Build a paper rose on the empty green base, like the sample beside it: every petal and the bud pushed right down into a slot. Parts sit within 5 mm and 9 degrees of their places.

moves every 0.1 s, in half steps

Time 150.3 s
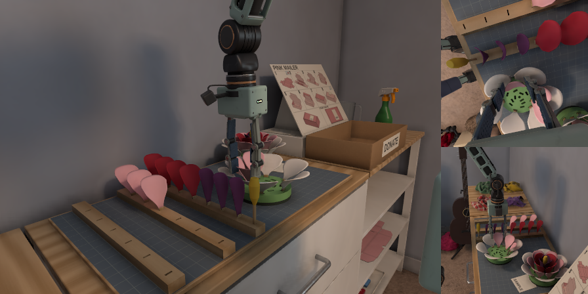C514 R512552407502600503429499570052e541414359

R500502500500500500514
hold
hold
hold
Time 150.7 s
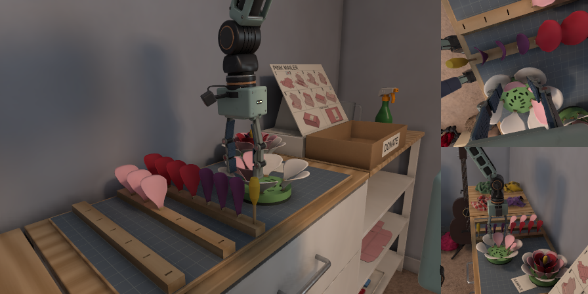C514 R512552407502600503429499570066e541414359

R500496500
R498482496
R488466492498504499500
R466454490498524499500
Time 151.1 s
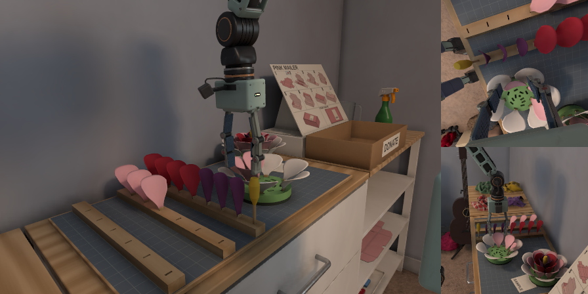C514 R510547406502600502432500573066e542412357

R443452489500546500500
R427468488500564500500
R422486488500574500500
R418496487499580502500
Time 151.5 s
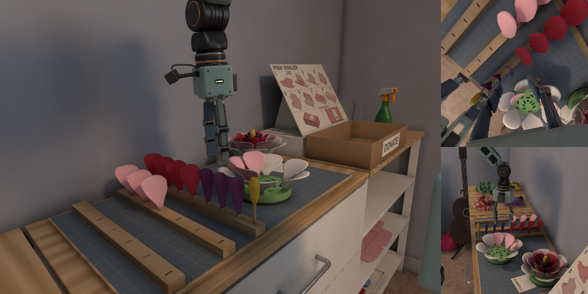C514 R494541403502600501474500597066e534412351

R420500487499580502500
R422500488501580503500
R422502488502578501500
R422502488502576501500
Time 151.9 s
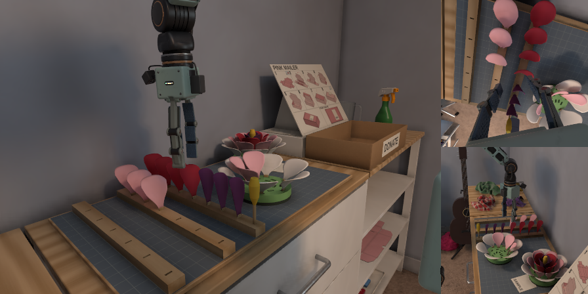C514 R477541400501600500533500594066e522417347

R418504487501574503500e444534473
R423504486501562503500e450534475
R435506489502546501500e460530484
R457510493502528501500
